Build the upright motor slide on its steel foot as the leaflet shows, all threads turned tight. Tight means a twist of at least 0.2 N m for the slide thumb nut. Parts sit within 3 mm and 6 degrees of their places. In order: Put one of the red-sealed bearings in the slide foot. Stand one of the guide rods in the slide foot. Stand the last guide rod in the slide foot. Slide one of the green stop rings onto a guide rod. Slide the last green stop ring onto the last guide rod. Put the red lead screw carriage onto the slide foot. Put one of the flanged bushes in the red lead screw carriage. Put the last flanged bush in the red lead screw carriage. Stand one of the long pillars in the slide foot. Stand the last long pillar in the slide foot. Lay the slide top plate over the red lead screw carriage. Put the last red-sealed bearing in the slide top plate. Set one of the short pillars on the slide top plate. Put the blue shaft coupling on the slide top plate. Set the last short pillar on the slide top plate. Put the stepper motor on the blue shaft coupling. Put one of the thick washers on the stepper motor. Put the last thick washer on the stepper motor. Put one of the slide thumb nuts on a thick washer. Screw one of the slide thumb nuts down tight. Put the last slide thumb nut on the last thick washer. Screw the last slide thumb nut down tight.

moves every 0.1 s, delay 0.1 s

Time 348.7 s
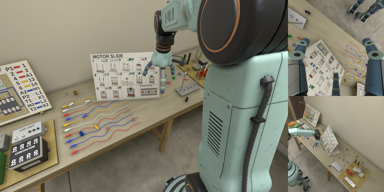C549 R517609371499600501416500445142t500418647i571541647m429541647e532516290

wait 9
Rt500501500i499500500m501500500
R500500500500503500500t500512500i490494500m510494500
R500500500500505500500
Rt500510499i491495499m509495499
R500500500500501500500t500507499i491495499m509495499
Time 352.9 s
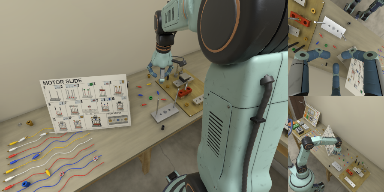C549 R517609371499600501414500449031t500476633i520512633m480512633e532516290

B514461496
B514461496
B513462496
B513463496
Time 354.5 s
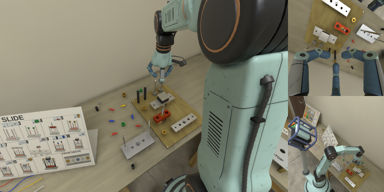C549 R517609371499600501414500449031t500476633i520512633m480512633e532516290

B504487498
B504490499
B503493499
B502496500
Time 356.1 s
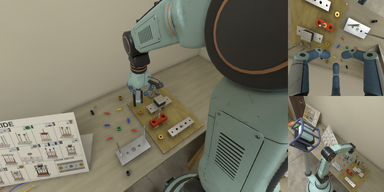C549 R492615344501600501409501458031t500476633i520512633m480512633e530512277

R465515463499504501500
R464516463499504501500
R464516463500504501500
R464516462500504500500
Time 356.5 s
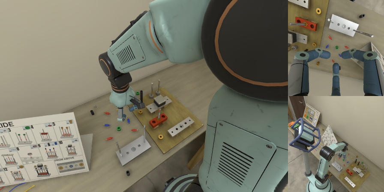C549 R477622327500600501407500463031t500476633i520512633m480512633e527512275

R464516463499504500500
R464517464499504501500
R464517463499504501500
R464516462499503501500
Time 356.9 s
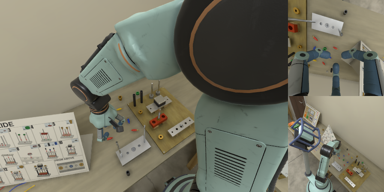C549 R461629311500600501405501469031t500476633i520512633m480512633e520514275

R463516463500503501500
R463516463500504501500
R463517463499504501500
R463517463499504501500
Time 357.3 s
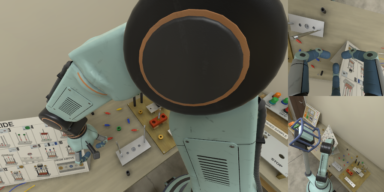C549 R445636294500600501403501475031t500476633i520512633m480512633e509517275

R464516463499504500500
R464516463499504500500
R464517464500504501500
R463517463500504501500
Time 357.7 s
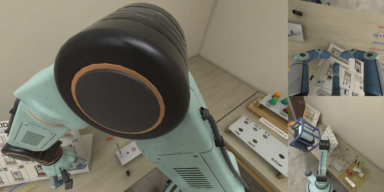C549 R430643277501600500402501481031t500476633i520512633m480512633e495524272

R463516463499504501500
R464516463499504501500
R464516463500504501500
R464517463500504501500
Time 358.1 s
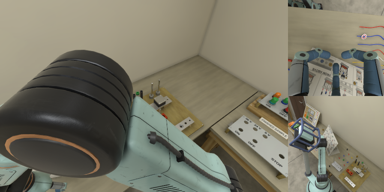C549 R414650261500600500401500487031t500476633i520512633m480512633e481533265

R464518464500504501500
R467519466499503500500
R477523477499502500500
R487525488500502501500
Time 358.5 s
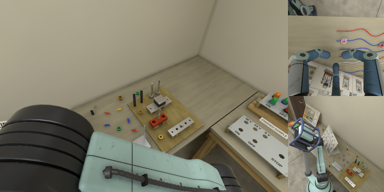C549 R399658245501600500400501493031t500476633i520512633m480512633e469545256

R495516495
R499505499
hold
R500500501
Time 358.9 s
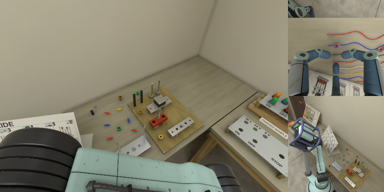C549 R396665241500600500400500494031t500476633i520512633m480512633e464551254

hold
hold
R501510497
R503520494
R503525493
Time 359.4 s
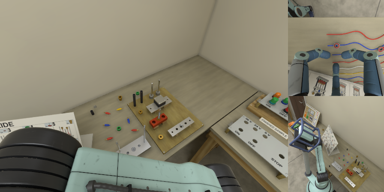C549 R396666241500600500400500494031t500476633i520512633m480512633e464552254

R503525493
R502521496
R501515498
R500508500
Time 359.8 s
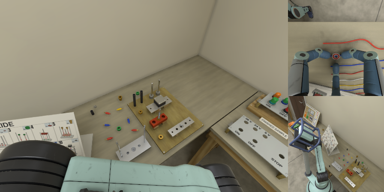C549 R397677238500600501400500494031t500476633i520512633m480512633e461557252

hold
hold
Rt500505500i496498500m504498500
hold
Rm504498500
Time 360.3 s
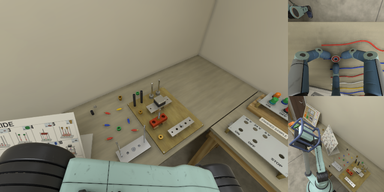C549 R397678238500600500400500494030t500477632i520511632m480511632e460558252

Rt500503501i496498501m504498501
Rt500503501m504498501
Rt500503500i496498500m504498500
Rt500500499i498499499m502499499
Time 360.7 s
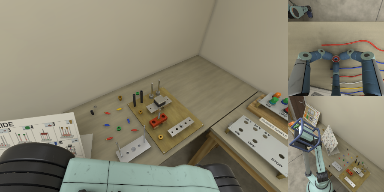C549 R397678238500600500400500494020t500482633i516509633m485509633e460558252

Rt500504496i493496495m507496495
Rt500508494i488493491m512493491
Rt500510494i487492490m513493490
R501492500t500509495i488493492
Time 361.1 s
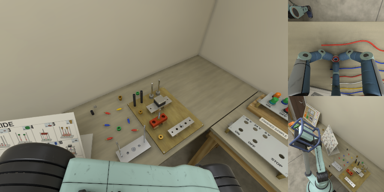C549 R397679238500600500400500494017t500483631i514508631m486508631e460558252

R502478501m513493491
R506464505
R512456510
R521457516
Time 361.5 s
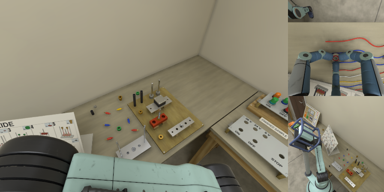C549 R398670239500600500400500494016t500483632i514508631m487507631e464552253

R528463522
R533470527
R537476530
R539480531
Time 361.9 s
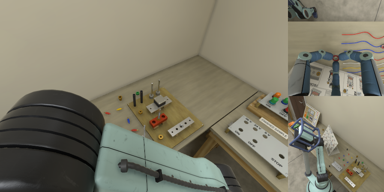C549 R409654248499600500400499494016t500483632i514508632m487507631e476537259

R539482530
R540483531500500499500
R539483531
R539483531
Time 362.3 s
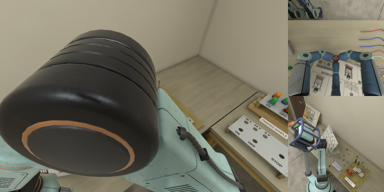C549 R426645262499600500400499494016t500483632i514508632m487507631e492525266

R539483531i489492491m512494492
R540482531
R539482531
R539483531
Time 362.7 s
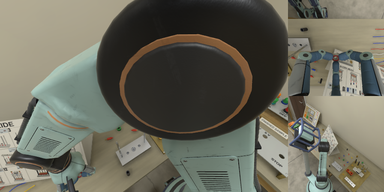C549 R444638275499600500400499494016t500483632i514508632m487507631e508517270

R538483531
R539482531500500499500
R539482531
R539484531
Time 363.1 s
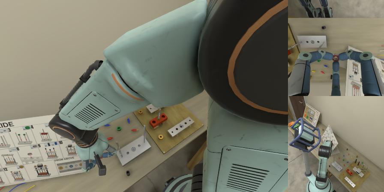C549 R461630289499600500400499494016t500483632i514508632m487507632e525512270

R539486530
R536495529
R533509527
R525522521
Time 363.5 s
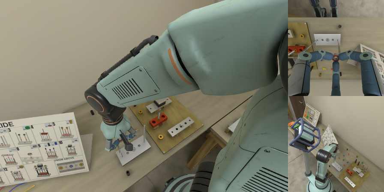C549 R477625302499600500400499494016t500483632i514508632m487507632e536510266

R516533513
R507539507
R502540503
R501539500
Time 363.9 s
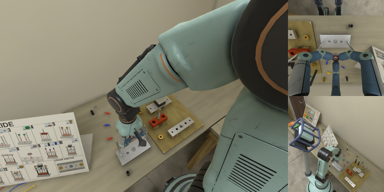C549 R485638309500600500400500494016t500483632i514508632m487507632e530511271

R500539499
R500540500
R500540500
R500537500
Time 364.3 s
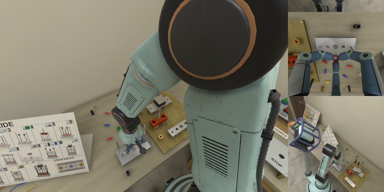C549 R485655309500600500400500494016t500483632i514508632m487507632e517517283

R500532500t500509494i489491491
R500523499
R500510500
hold
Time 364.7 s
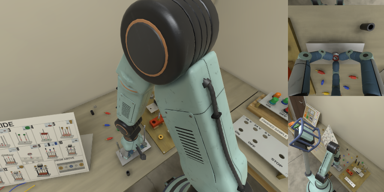C549 R485669309501600500400501494016t500483632i514508632m487507632e507524292

R501500500
hold
hold
hold
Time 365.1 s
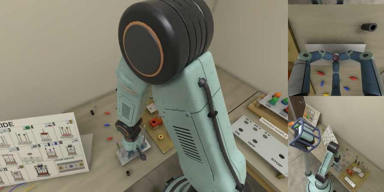C549 R485670309500600500400500494016t500483632i514508632m487507632e507525293

R498504504
R497509507
R498510506
R499507503
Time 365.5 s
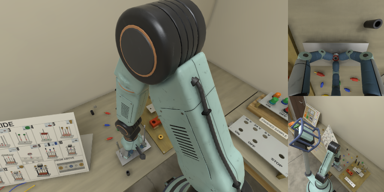C549 R485673311500600500400500494016t500483632i514508632m487507632e505526294

R500504500
hold
hold
hold
Rt500505497i494495496m506497497
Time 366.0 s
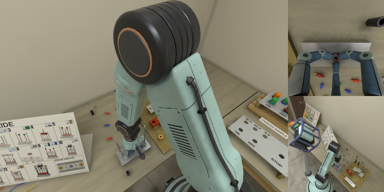C549 R485674311500600501400500494016t500483632i514507632m487507631e504528296

Rt500501500i499500500m501500500
Rt500498500i502501500m498501500
Rt500496500i503502500m497502500
hold
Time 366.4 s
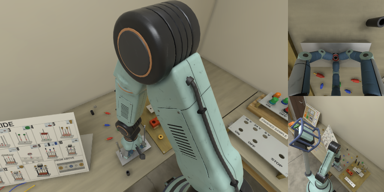C549 R485674311500600500400500494017t500483632i515507632m487507631e504528296

Rt500498500i502502500m497502500
Ri501502501m497502501
Ri501501501
R500498500
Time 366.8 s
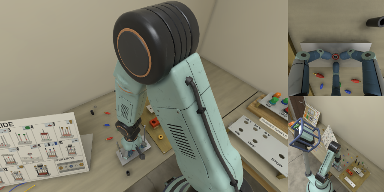C549 R485674311500600500400500494024t500479632i517510632m483510632e504528296

R500494500
R500491500
R500491500
R500494500t500500501
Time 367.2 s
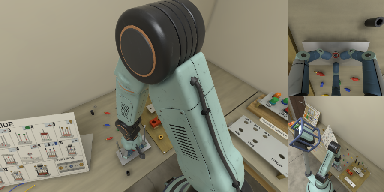C549 R485672311500600500400500494025t500479632i518510633m482510632e505526295

R500497500
R500499500
hold
hold
R500494500t500502499i498499499m501499499
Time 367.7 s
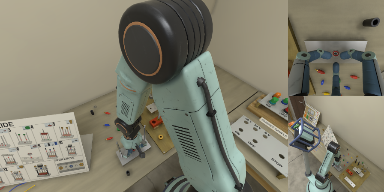C549 R485670311500600500400500494025t500479633i518510633m482510632e506525293

R500486500t500504498i495497497m505497498
R500475500t500502499i498499499m502499499
R500466500t500504499i495498498m505497498
R500458500t500499501i502501502m499501502
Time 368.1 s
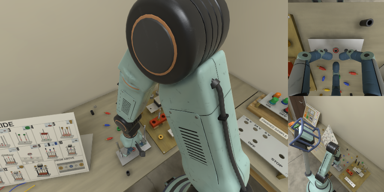C549 R485664311500600500400500494019t500482632i515508631m485509631e511521289

R500452501
R502450504
R504452510
R508458521m499500500
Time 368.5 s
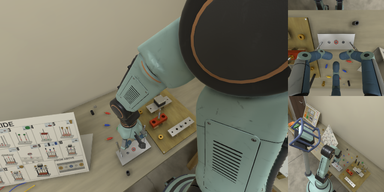C549 R485644312500600501400500494021t500481632i516509633m484509633e525513276

R512467532499499500500
R515480541
R517491546500499499500
R519498548500498499500
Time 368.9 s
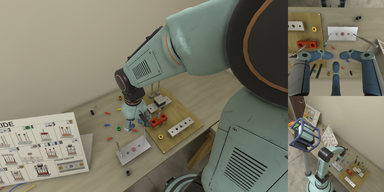C549 R490629324499600500400499493022t500481633i516509633m484509633e531511272

R519501548
R519502547501499500500
R519502548501499500500
R519503548501498499500
